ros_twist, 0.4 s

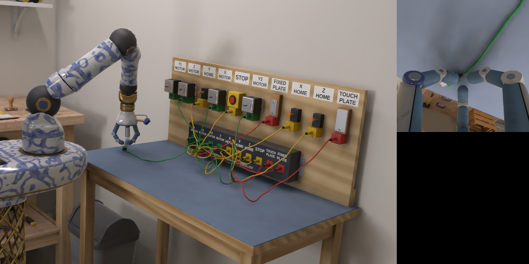R 479 114 29, 0 1 -100, -100 -2 0, 17, tips 0 -16 132, 14 8 132, -14 8 132. Base. Camera -693 -1588 582, 66 71 -23, 74 -67 7

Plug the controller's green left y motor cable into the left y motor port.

twist: {linear: {x: -0.017, y: -0.007, z: -0.065}, angular: {x: -0.01, y: 0.02, z: -0.19}}
gripper: {position: 0.017}
thumb: {thumb_x: 0.000, thumb_y: 0.000, thumb_z: 0.000}
index: {index_x: 0.000, index_y: 0.000, index_z: 0.000}
middle: {middle_x: 0.000, middle_y: 0.000, middle_z: 0.000}
cmd_vel: {linear: {x: 0.000, y: 0.000}, angular: {z: 0.000}}
